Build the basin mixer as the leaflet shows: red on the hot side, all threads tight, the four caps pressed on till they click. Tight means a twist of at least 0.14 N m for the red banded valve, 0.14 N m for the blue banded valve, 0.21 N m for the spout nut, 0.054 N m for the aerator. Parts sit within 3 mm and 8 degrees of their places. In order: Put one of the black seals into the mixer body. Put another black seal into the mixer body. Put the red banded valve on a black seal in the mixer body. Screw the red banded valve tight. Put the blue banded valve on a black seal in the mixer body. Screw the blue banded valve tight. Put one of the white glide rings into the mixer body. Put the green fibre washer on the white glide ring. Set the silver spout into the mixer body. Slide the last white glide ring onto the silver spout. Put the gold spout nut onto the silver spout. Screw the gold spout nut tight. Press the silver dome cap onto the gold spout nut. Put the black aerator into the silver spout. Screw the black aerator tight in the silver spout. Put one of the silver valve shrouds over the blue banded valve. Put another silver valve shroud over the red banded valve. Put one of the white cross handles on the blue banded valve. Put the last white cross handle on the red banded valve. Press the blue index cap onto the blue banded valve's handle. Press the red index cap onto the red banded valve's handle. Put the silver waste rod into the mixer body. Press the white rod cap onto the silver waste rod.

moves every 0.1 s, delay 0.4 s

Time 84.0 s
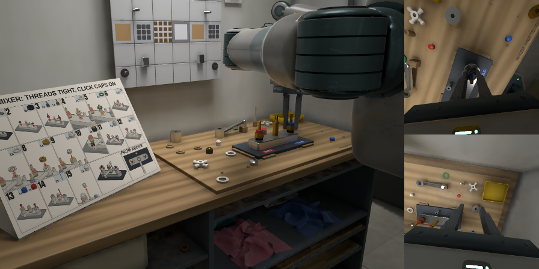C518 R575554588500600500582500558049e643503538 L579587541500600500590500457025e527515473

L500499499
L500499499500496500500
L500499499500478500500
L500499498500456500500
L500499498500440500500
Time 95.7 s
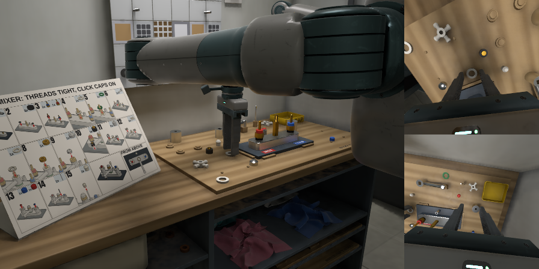C518 R575554588500600500582500558049e643503538 L523598510500600500465500594049e472520443

L500499498500500500460
L500499498500500500460
L500499499500500500468
hold
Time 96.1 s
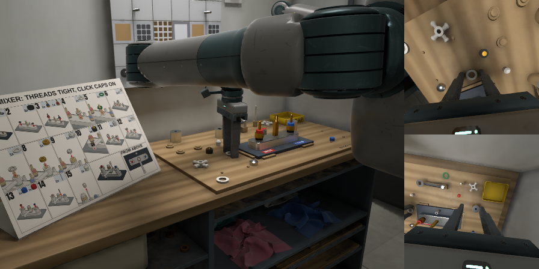C518 R575554588500600500582500558049e643503538 L523600510500600500465500594049e472521443

L500499499
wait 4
L500492499
L500484499
L504468501
L509455503
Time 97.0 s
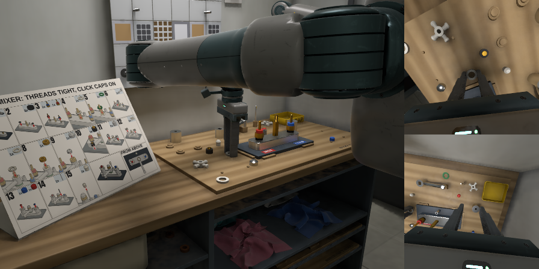C518 R575554588500600500582500558049e643503538 L523600510500600500465500594032e472521443

L518446508500501500500
L527445512500502500500
L536449517500506500500
L542454521500509500500
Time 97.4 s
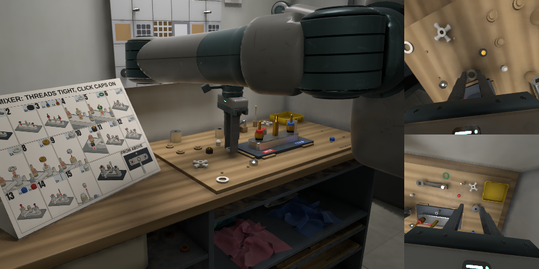C518 R575554588500600500582500558049e643503538 L524594510500600500465500594032e472519443

L548461523500512500500
L551466525500512500500
L554472526501513500500
L555478526501512500500
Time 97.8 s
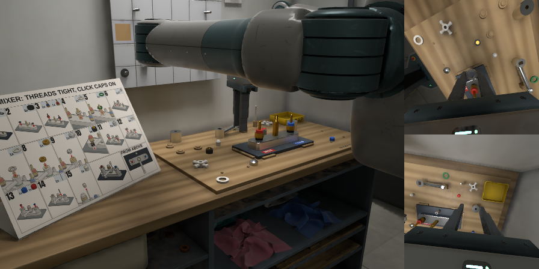C518 R575554588500600500582500558049e643503538 L534576516500600500470500595032e480508450

L551490524501511500500
L544502520501508500500
L529511513501505500500
L516514507
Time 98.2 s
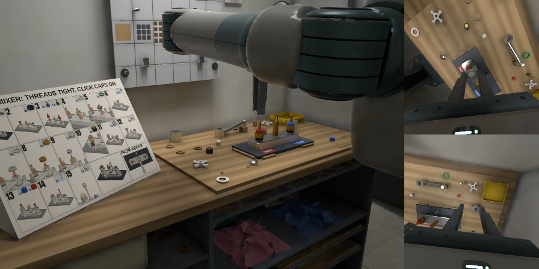C518 R576554588500600500582500558049e643503538 L551566524500600499483501599032e495502460

L506510502
hold
hold
hold
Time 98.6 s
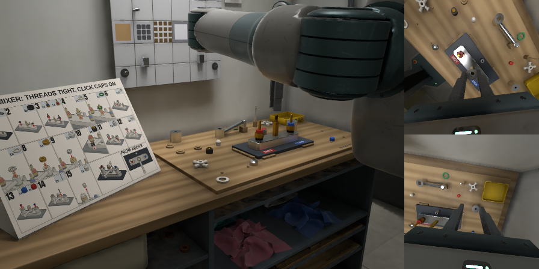C518 R576554588500600500582500558049e643503538 L562568530499600500491500600032e506503466

hold
hold
hold
hold
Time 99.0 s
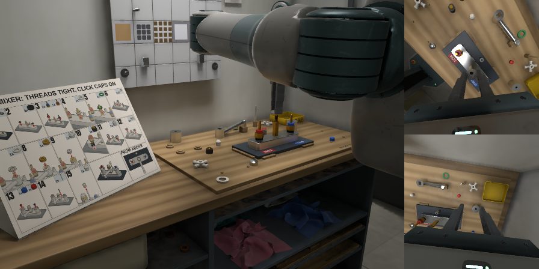C518 R575554588500600500582500558049e643503538 L563570530500600500491500600032e507504466

hold
L499502498
L499505498
L499509498
L500512499
L500516499
L500520499
L500522498
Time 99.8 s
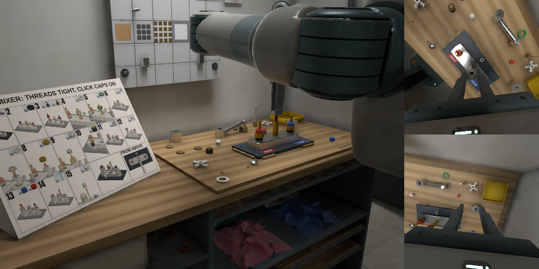C518 R576554588500600500582500558049e643503538 L563571530500600500491500600032e506505466

L500523498
L500522498
L500522499
L500522498
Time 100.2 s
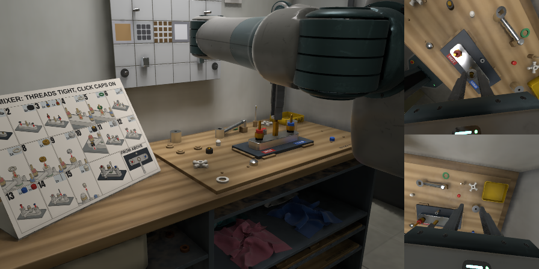C518 R575554588500600500582500558049e643503538 L563577530500600500491500600032e506509466

L499520498
L499516499
L500512499
L500507499
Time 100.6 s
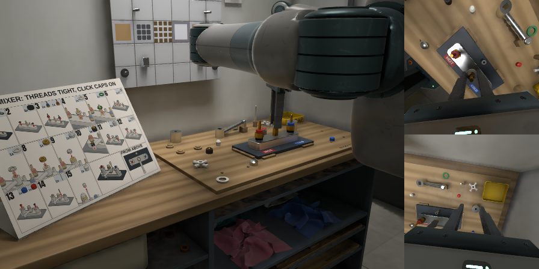C518 R575554588500600500582500558049e643503538 L563584530500600500491500600031e506513466

hold
hold
hold
L500499498500500500517
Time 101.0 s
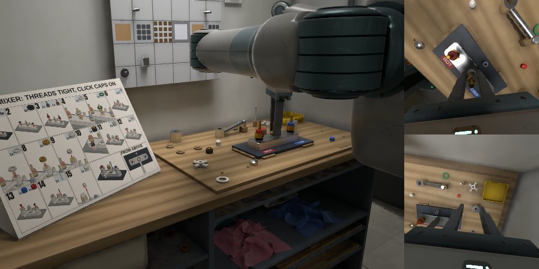C518 R575554588500600500582500558049e643503538 L563589530500600500491500600031e507516466

hold
hold
hold
hold
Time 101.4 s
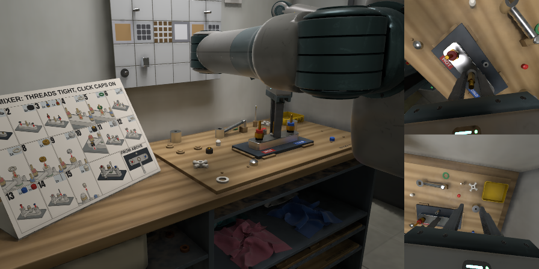C518 R575554588500600500582500558049e643503538 L563590530500600500491500600040e507516466

hold
R494503498501500501500 L499491498
R487508497503500502500 L499481498
R474519497505500503500 L498464495
R462527496507500505500 L497450491
R452534495509500506500 L494442483
R447538495510500507500 L491442473500502499500
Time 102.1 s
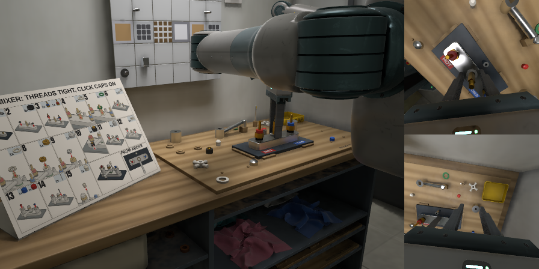C518 R575554588500600500582500558049e643503538 L563590530500600500491500600048e507516466

R445540495511500507500 L487451464500509499500
R444540495511500508500 L485463456500516500500
R444540495511500508500 L482477448499521500500
R445540495511500508500 L480489441499523500500
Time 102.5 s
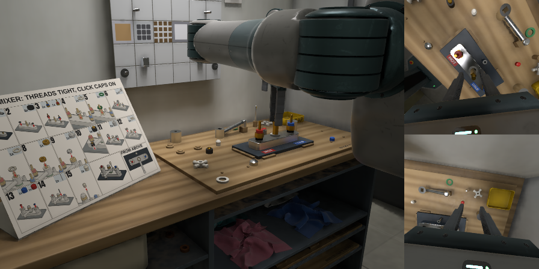C518 R565562587495600506582500558049e639508538 L562577528500600500491500600048e504508465

R450539496510500507500 L478500436499523500500
R457536496509500507500 L475508434499523500500
R470530497 L471513434499522500500e453509464
R482522497 L467516437499522500500
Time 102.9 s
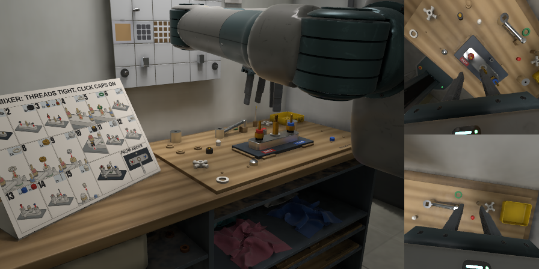C518 R545577586487597519582500558049e630517536 L557563514500600501507499600048e490500457

R492513498 L464516442499522500500
R497506498 L461517447499523500500
L458517452499524500500
L455517455498525500500
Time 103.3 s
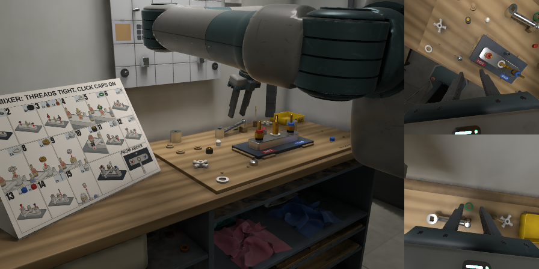C518 R533588585482595527582500557049e625523535 L550564496500600501529499596048e479501449

L453518459499525501500
L453519462499525501500
L456523467499524501500
L462528471499522500500e475518453
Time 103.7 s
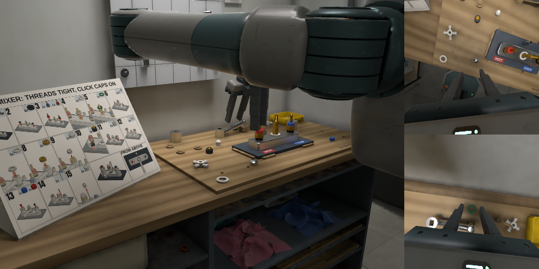C518 R531591585480594528582500557049e624525534 L536570477501600501555499584048e461507431

L469536477499515500500e482522462
L477541482e487524470
L486538489500503501500
L493528494
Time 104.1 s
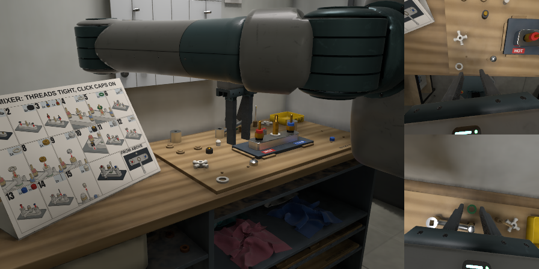C518 R531591585480594528582500557049e624525534 L523576467500600501573499568048e453511419

L498516497
L500508498
hold
hold
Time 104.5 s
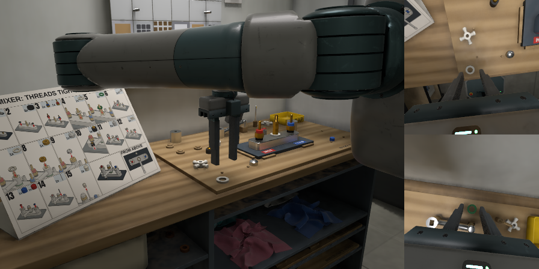C518 R531592585480594528582500557049e624525534 L515588461501600500582500558048e448518408

hold
hold
hold
hold
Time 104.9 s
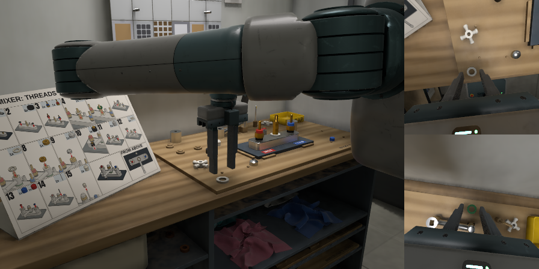C518 R531591585480594528582500557049e624525534 L514593460500600500582500558048e448520407

R501499500 L501499501
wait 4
R501503500
R501508501
R501515502
R501518502
R501517502
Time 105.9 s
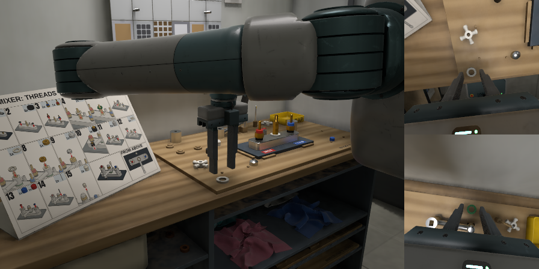C518 R531591585480594528582500557049e623525534 L514593460500600500582500558048e448520407

R501513500
R501507500
R501503499
hold
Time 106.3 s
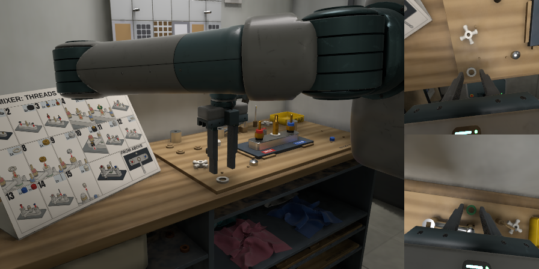C518 R531596586481594527582500557049e623528534 L514593460500600500582500558048e448520407

hold
R501499499501500500460
R501499499501500500460
R501499499500500500460
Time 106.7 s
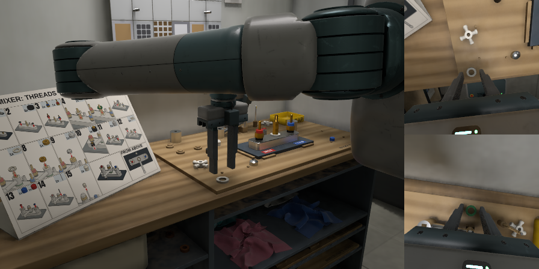C518 R531599586480594528582500557049e623529534 L514593460500600500582500558048e448520407

R501499499500500500490
R500499499500500500490
R500499499500500500490
hold
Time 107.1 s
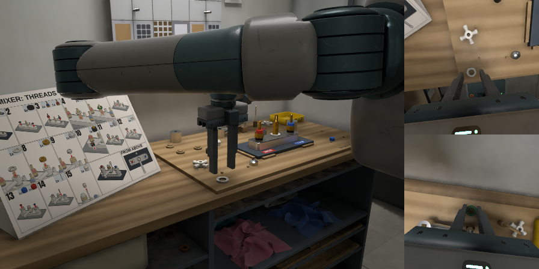C518 R531599586480594528582500557030e623529534 L514593460500600500582500558048e448520407

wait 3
R501491499
R502483497
R506468491
R511457482500499500500
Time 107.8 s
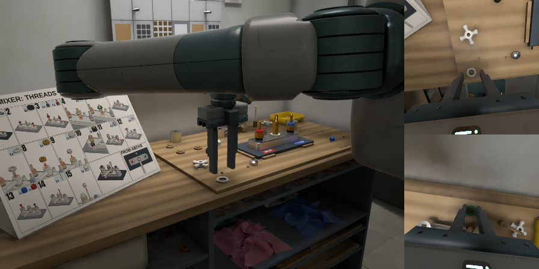C518 R531599586480594528582500557030e622529534 L514593460500600500582500558048e448520407

R517451471500495500500
R522453461500490500500
R526458453499485500500
R529464447499483499500
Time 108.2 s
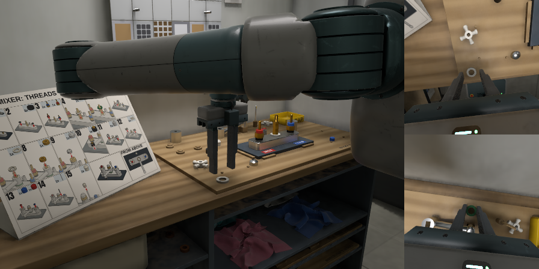C518 R532593585480594528582500557030e624527534 L514593460500600500582500558048e448520407

R531469444499482499500
R532473442499483499500
R533475441499483500500
R533476440499483500500
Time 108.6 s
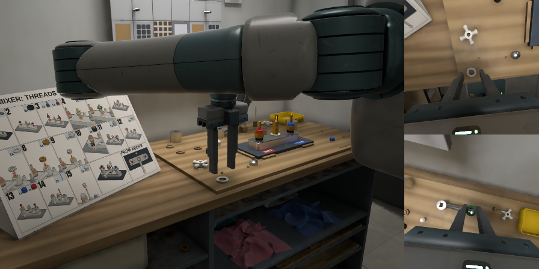C518 R538579573477594527575500566030e635520537 L514593460500600500582500558048e448520407

R533478439499483499500
R533482440499482499500
R530491445499484499500
R526500452499488499500
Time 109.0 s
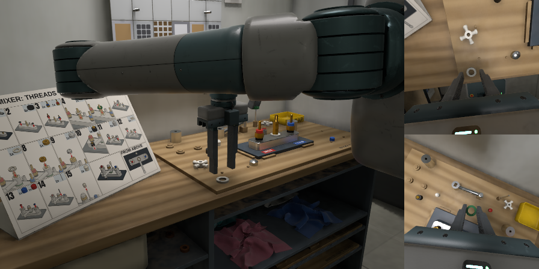C518 R548570555472593522562499579030e650516538 L514593460500600500582500558048e448521407

R518509466499492499500
R510513480
R505511491
R502507496499499500500
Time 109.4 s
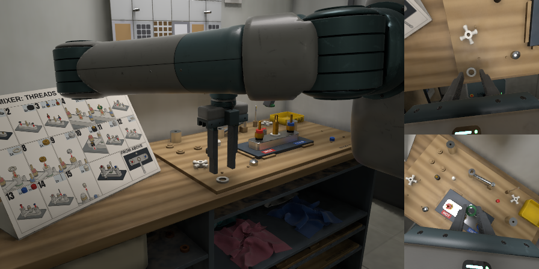C518 R558565537469594517547499588030e661514538 L514593460500600500582500558048e448521407

hold
hold
hold
hold
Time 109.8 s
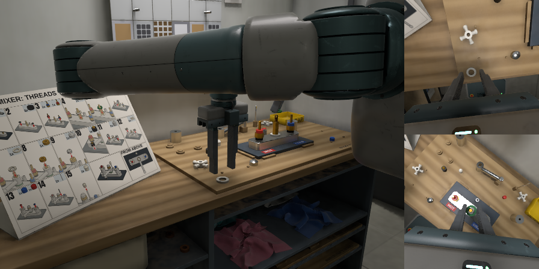C518 R562569531469594515542500591030e665516537 L514593461500600500582500558048e448521407

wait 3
R499501499
R499504499
R499508499
R499511499
R500514499
R500518499
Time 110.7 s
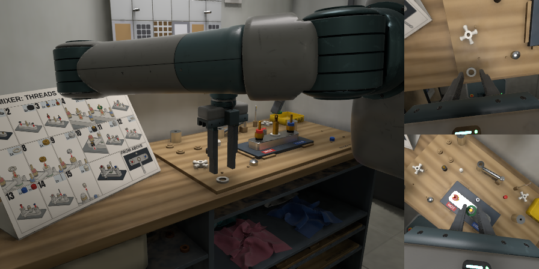C518 R562569531469594514542500591030e665516537 L514593460500600500582500558048e448521407

R500520499
R501521499
R501521499
R501521499
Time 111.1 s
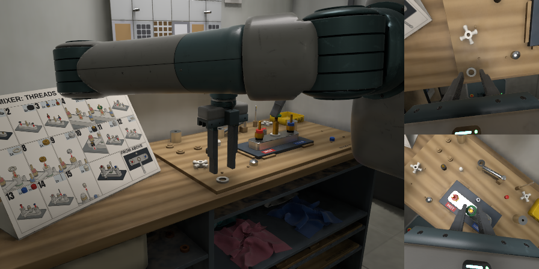C518 R561573531469594514542500591030e665518537 L514593460500600500582500558048e448521407

R500520499
R500519499
R500515500
R500512499
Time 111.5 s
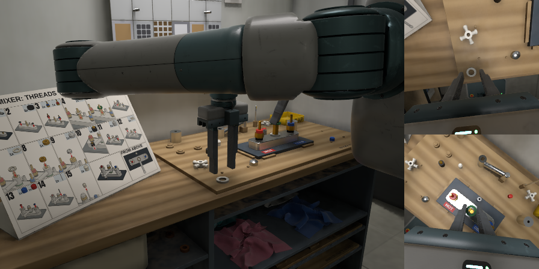C518 R561580531469594514542500591030e666523536 L514593460500600500582500558048e448521407

hold
hold
hold
hold
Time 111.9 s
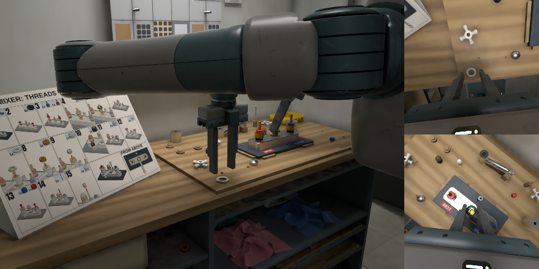C518 R561586531469594514542500591030e666526536 L514593460500600500582500558048e448521407

R501500499500500500518
hold
hold
hold
hold
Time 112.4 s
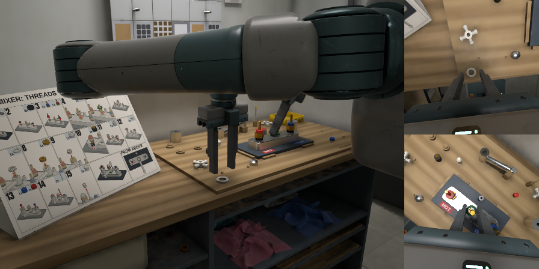C518 R561588531469594514542500591030e666527536 L514593460500600500582500558048e448521407

hold
R497492502
R493486506500503500500
R486484513497518499500
R480487519494535497500
R474491525490550497500
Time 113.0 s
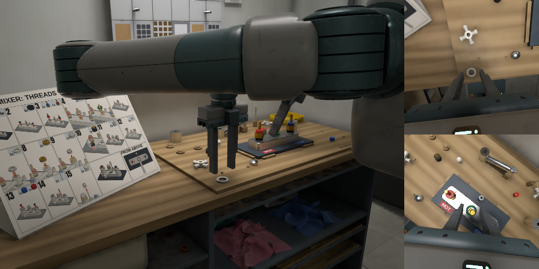C518 R561588531469594514542500591048e666527536 L514593460500600500582500558048e448521407

R469493529489558498484
R465495531488562500500
R463495532488564501500
R461496533489564504500
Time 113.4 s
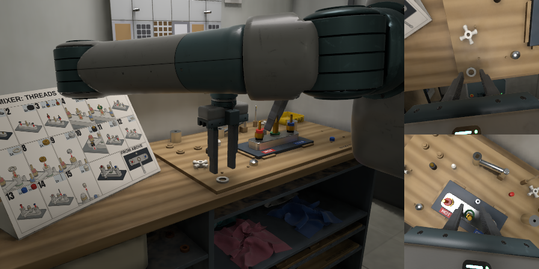C518 R558584534472595516555502583048e660525537 L514592460500600500582500558048e448521407

R460496533490565506500
R460497533491565508500
R462497532493564510500
R465499530495559511500
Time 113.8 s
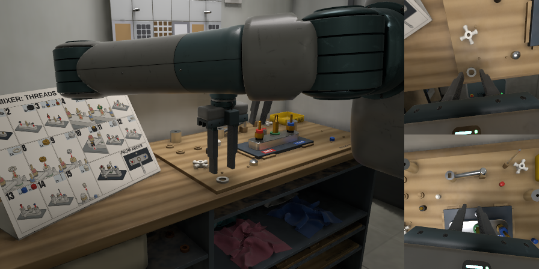C518 R547583544485598517595509531032e641525537 L514593461500600500582500558048e448520407

R470502526497552510500
R478506520499536508500
R486509514500520505500
R493508508
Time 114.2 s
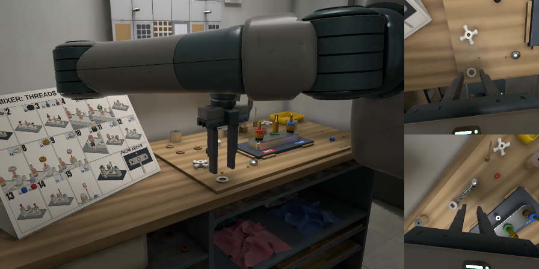C518 R533582556490599514586515452032e622526534 L514593460500600500582500558048e448520407

R497505504501503501500
hold
hold
hold
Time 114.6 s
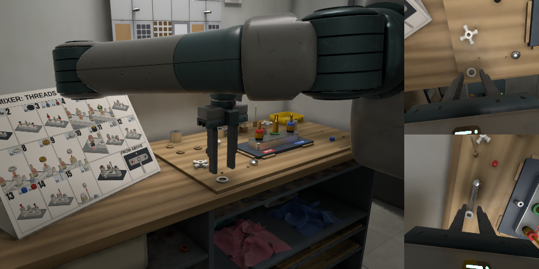C518 R526583562489598515562519424032e616527532 L514593460500600500582500558048e448520407

R501499499
hold
hold
R501506499
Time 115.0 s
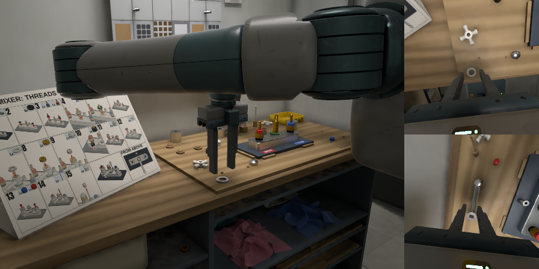C518 R525585563488598516559520422032e615528532 L514593460500600500582500558048e448520407

R500514499500499500500
R500524499
R500530499500498500500
R500528499
R501521499
R501513499
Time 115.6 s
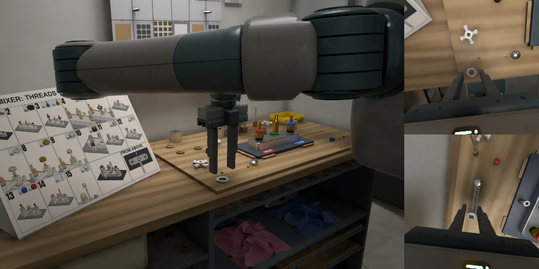C518 R524588563488598516560520422032e615530531 L514593460500600500582500558048e448520407

hold
hold
hold
R501499499500500501468
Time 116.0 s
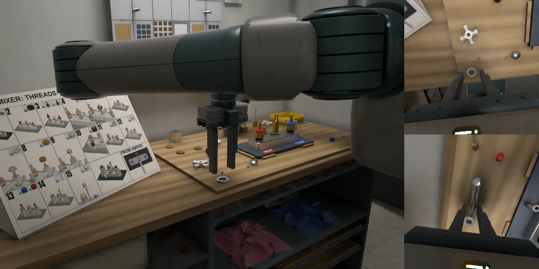C518 R524596563488598516561520423032e615533530 L514593460500600500582500558048e448520407

hold
hold
R501499499500500500500
hold
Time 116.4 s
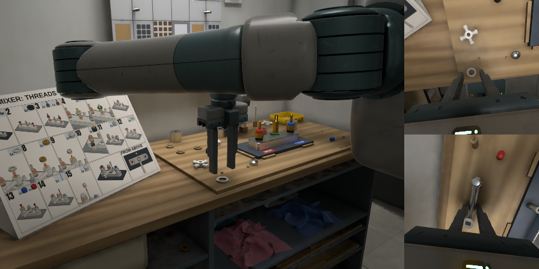C518 R524597563488598516561520423032e615534530 L514593460500600500582500558048e448520407

hold
R501490499
R502480498500501500500
R509464491500504500500
R519455483500509500500
R529454473500524500500e519491507
